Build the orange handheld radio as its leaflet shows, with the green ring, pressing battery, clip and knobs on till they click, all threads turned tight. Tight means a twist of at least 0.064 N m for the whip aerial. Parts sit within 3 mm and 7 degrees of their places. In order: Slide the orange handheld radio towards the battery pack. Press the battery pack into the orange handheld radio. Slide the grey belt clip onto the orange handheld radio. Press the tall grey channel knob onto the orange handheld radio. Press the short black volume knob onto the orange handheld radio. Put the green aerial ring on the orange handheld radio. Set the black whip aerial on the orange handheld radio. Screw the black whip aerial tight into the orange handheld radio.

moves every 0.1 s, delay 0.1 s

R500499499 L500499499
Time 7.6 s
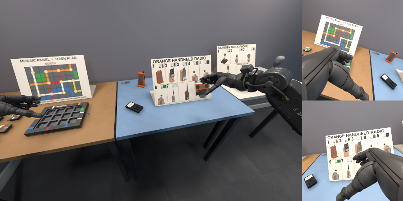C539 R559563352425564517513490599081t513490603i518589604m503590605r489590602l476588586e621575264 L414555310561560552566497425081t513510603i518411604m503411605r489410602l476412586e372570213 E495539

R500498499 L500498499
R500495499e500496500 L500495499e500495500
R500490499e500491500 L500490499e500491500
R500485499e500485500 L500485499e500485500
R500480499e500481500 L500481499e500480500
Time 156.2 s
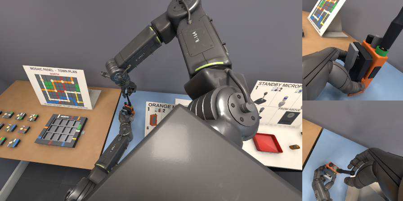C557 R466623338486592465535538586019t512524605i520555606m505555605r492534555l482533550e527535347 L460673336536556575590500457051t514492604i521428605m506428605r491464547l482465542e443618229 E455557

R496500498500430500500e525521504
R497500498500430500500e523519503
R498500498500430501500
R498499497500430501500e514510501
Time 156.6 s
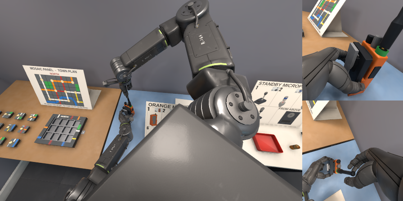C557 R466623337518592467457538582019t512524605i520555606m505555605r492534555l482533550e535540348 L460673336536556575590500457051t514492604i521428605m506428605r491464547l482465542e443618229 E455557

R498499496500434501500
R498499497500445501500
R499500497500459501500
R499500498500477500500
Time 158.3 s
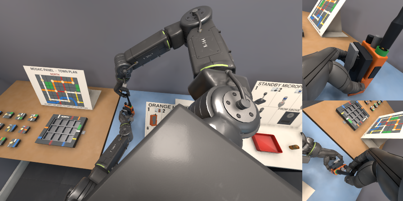C557 R465623338537593498408538507008t513526605i520545606m505549605r492534555l482533550e538543348 L460674336535556575590500457051t514492604i521428605m506428605r491464547l482465542e444618229 E455557

Rt501510497i499497498m499493497r500500497l500500498
Rt500508498i499497499
Rt500508498i500497499l501500498
Ri500498499m500493497r500500498l501500498
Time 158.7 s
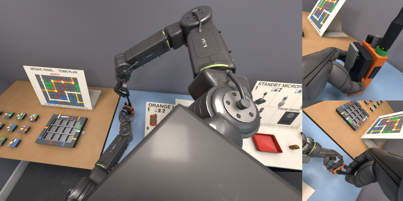C557 R465623338537593498407537507005t513529604i519543605m505548606r492534553l482533548e538544348 L460674336535556575590500457051t514492604i521428605m506428605r491464547l482465542e444618229 E455557

Rt500509497r500500498
Rr500500498l500500498
Rr500500498l500500498
R501500500500509500500
R501500500500521500500r500500498l500500498
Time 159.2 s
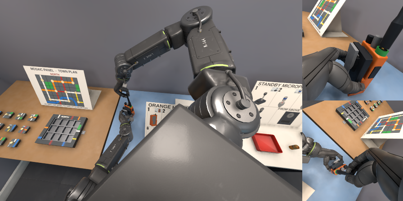C557 R465623338537593498407537507004t513529604i520543604m505548606r492534550l482533545e538544348 L460674336535556575590500457051t514492604i521428605m506428605r491464547l482465542e444618229 E455557

R501500501500538500500
R501500501499554499500
R502500502499564499500t501510497i499498499r500501499l500501499 Li497520497m500517497
R503501501500569500500t501512496i499497498m500492496e491501500
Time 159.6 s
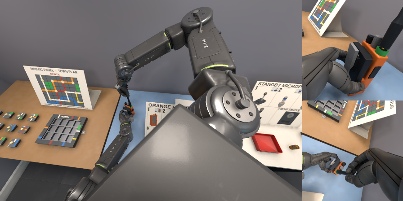C557 R466623338531593479422538551004t513529604i520543604m505548606r492534548l482533544e539544348 L460674336536556575590500457051t514492604i521428605m506428605r491464547l482465542e444618229 E455557

R503501501501570500500i499496499m500491496
R503500500500571500500r499501499l500501500
R503500498500570499500e480494500
R504501497500570499500e473483498
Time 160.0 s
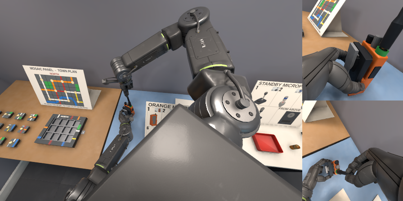C557 R466622338504593463488538592004t513529604i519542604m506549606r492535547l482534543e536544348 L460673336536556575590500457051t514492604i521428605m507428605r491464547l482465542e443618229 E455557

R504501497500570499500e470476496
R503500497500571499500e474482496
R502500496499571499500e478485496
R502500495499571500500e483493497
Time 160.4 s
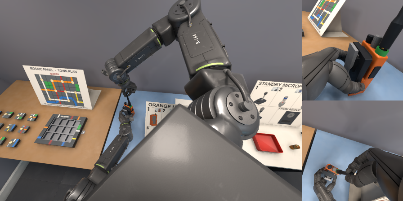C557 R466623338474593473563537568004t513529604i519542604m506549606r491536547l482535543e527538348 L460673336536556575590500457051t514492604i521428605m507428605r491464547l482465542e443619229 E455557

R501501495500570500500e487498498
R500501495500570500500
R499500495500570500500
R498500495499570500500
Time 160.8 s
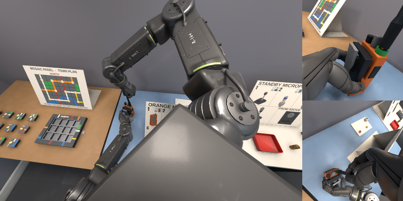C557 R466623338463593502593537495004t513529604i519542604m506549606r491536547l482535543e522536347 L460673336536556575590500457051t514492604i521428605m507428605r491464547l482465542e443618229 E455557

R498501496499570500500
R497501497500570501500
R496501497500570501500
R496500498500570501500
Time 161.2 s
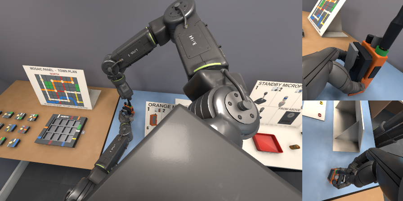C557 R466623337478593530556537426004t513529604i519542604m506549606r491536547l482535543e524539347 L460673336535556575590500457051t514492604i521428605m507428605r491464547l482465542e443618229 E455557

R495500498500570501500e515506502
R495500499500570500500e516506502
R496500500500570500500e515501501
R496501501500570500500e516502501
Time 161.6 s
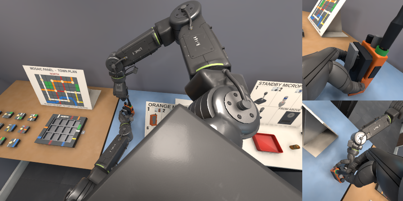C557 R466623337509593536479537410004t513529604i519542604m506549606r491536547l482535543e529541348 L460673336535556575590500457051t514492604i521428605m507428605r491464547l482465542e443619229 E455557

R497500501501562501500e516503501
R498500501501550501500
R499500500500532500500
R499500499
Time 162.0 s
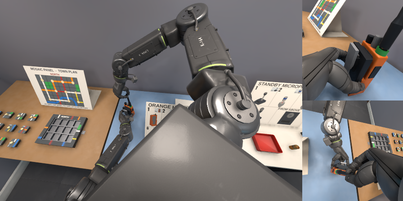C557 R465624337531593521423537449004t513529604i519542604m506549606r491536547l482535543e535542348 L460674336535556575590500457051t514492604i521428605m506428605r491464547l482465542e444618229 E455557

R499500499500505500500t501510497i499499499m498492497r500501500
Rt501509497i500500499m499493497
hold
Ri500499499
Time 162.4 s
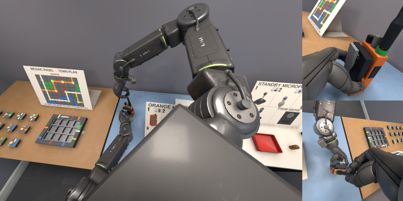C557 R465624337531593519420537452004t513529604i519542604m506548606r491536547l482535543e535542348 L460674336535556575590500457051t514492604i521428605m507428605r491464547l482465542e444618229 E455557

Rt500504499i499499500m499497499
R500500499t499500500i499500500m499500500
Rt500499500i500501500m500501500
Rt500499500i500502500m500502500
Rt500498500i500503500m500503500
Rt500496500i500504501m500505500
Rt500495500i501511501m500506500r500498502l500500501
Rt500497500i501509501m500504500r500499502l500498505
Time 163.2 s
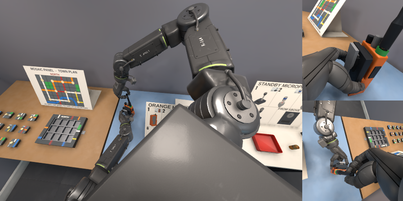C557 R465624337532593519420537452011t513525604i519546604m505551606r491536547l482535543e535542348 L460674336535556575590500457052t514492604i521428605m507428605r491464547l482465542e444618229 E455557

Rt499500500r500498505
Rt500501500l500500502
R500499499500491500500l501500501
R501499498500479500500r500500502l501500501
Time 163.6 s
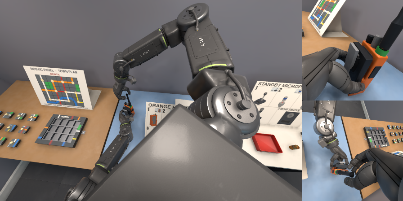C557 R465624337532593519421537452019t512523604i520554605m505555606r491534552l481533548e535542348 L460674336535556575590500457051t514492604i521428605m506428605r491464547l482465542e444618229 E455557

R502499497500462500500
R502499497500446500500r500500502l500500501
R502500497500435500500r500500502l500500501
R502500498500431500500l500500501e485504500
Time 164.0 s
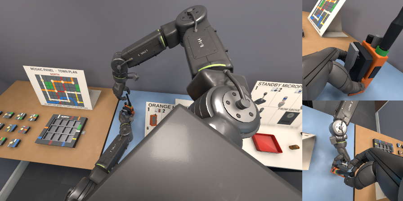C557 R466624337522593530446537424019t512523604i520554605m505555606r492534554l482533549e533544348 L460674336535556575590500457051t514492604i521428605m506428605r491464547l482465542e444618229 E455557

R503500498500430500500
R503499499500430500500
R503499500500430500500e487498499
R503499501500430500500e483487497
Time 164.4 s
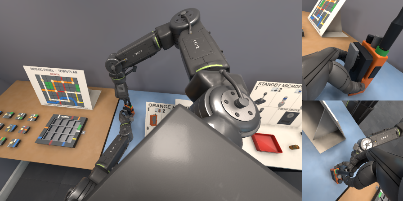C557 R466624337491593536522537410019t513523604i520554605m505555606r492534555l482533550e529545348 L460674336535556575590500457051t514492604i521428605m507428605r491464547l482465542e444618229 E455557

R502500502501430500500
R502500502501430500500e486482496
R501499503501430499500
R501499503501430499500e493486497
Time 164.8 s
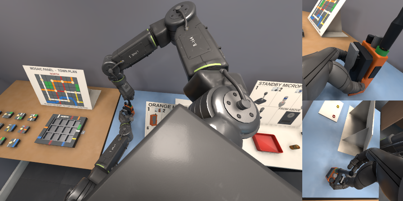C557 R466623337464592512587538468019t513523604i520554605m505555606r492534555l482533550e524539347 L460673336535556575590500457052t514492604i521428605m507428605r491464547l482465542e444618229 E455557

R500499503501430499500
R499499502500430500500
R498500501500430500500e507495500
R497500501500430500500 Lt499463490
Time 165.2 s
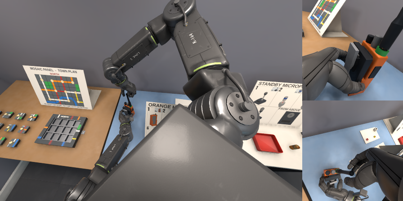C557 R466623338466593485585538537019t513523604i520554605m505555606r492534555l482533550e524537347 L460673336535556575590500457051t514492604i521428605m507428605r491464547l482465542e444618229 E455557

R497499501501430500500
R497499500500430500500
R497499499500430500500e521510503
R496500499500430500500e525517504
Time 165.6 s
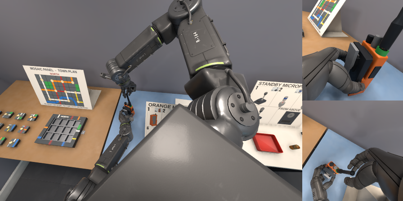C557 R466623338490593464526538589019t513523604i520554605m505555606r492534555l482533550e528535347 L460673336535556575590500457051t514492604i521428605m507428605r491464547l482465542e443618229 E455557

R496500498500430501500e523521503
R497500498500430501500
R498499497500430501500
R498499496500430501500
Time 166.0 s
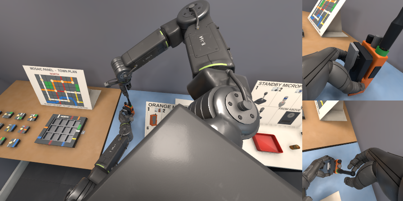C557 R465623338522592469448538577019t513523604i520554605m505555606r492534555l482533550e535541348 L460673336535556575590500457051t514492604i521428605m507428605r491464547l482465542e443618229 E455557

R498499497500439501500
R498500497500451501500
R499500498500469500500
R500499498500484500500
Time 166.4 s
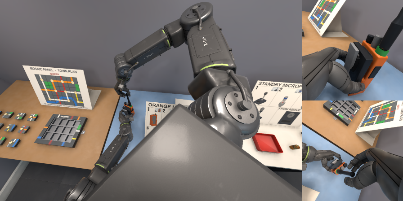C557 R465623338537593493409537519019t513523604i520554605m505555606r492534555l482533550e537541348 L460673336535556575590500457051t514492604i521428605m507428605r491464547l482465542e443618229 E455557

hold
R500499499
hold
Rt500501500m500498499
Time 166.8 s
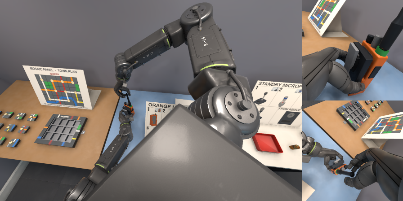C557 R465623338537593498407537506019t513523604i520554605m505555606r492534555l482533550e537542348 L460673336535556575590500457051t514492604i521428605m507428605r491464547l482465542e443618229 E455557

Rt500505500i500496500m500494499
Rm500495500
Rt500505500i500496500m500496500
Rt500504500i500496500m500496500
Rt500504500i500496500m500495500
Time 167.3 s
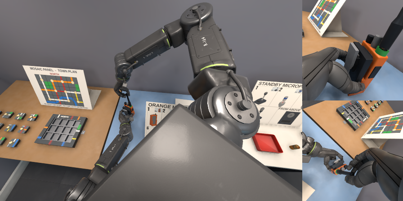C557 R465623338537593498407537506010t513528604i520551605m505550605r492534555l482533550e537542348 L460673336535556575590500457051t514492604i521428605m507428605r491464547l482465542e443618229 E455557

Rt500499500i500495500m499500500
Ri500495500m500501499
Ri500495500
Rt500506498i499499499m500497499
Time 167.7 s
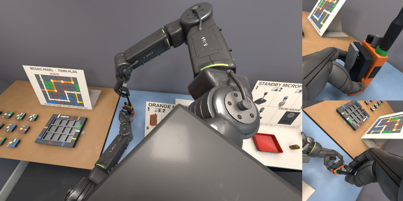C557 R465623338537593498407537506007t513528605i520545605m505549605r492534555l482533550e537542348 L460673336535556575590500457051t514492604i521428605m507428605r491464547l482465542e443618229 E455557

Rt501511497i499498498m500495498r500500499l501500499
Rt501511497m500494498r500500497l501500498
hold
Rl501500498
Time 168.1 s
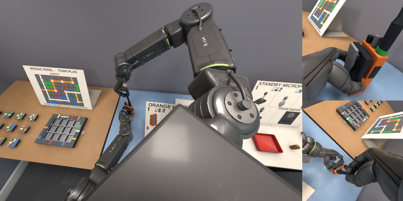C557 R465623338537593498407537506004t513530604i520543604m505549605r492534554l482533549e537542348 L460673336535556575590500457051t514492604i521428605m507428605r491464547l482465542e443618229 E455557

Rr500500498l500500498
Rm499493498r500500498 Li498520498m498518497
hold
Rt499509497r500500498l500501498
R500500500500501500500
